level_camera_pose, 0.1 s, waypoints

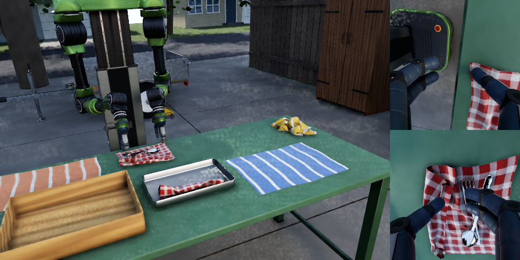R -361 609 1260, 3 100 -7, -35 7 94, 28, tips 0 -23 146, 12 22 146, -12 22 146. L -219 652 1471, -5 99 11, 38 12 -92, 45, tips 0 32 145, 12 -30 147, -12 -30 147. Base. Camera 673, -2 39 92, 100 5 0
R410652565503600493465507594028t500500500i500500500m500500500 L445663618495599511538512408045t500500500i500500500m500500500 B500500500

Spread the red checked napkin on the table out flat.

R410652565504600492465509593030t500499500i500501500m500501500 L445664618495599512538513409046t500502500
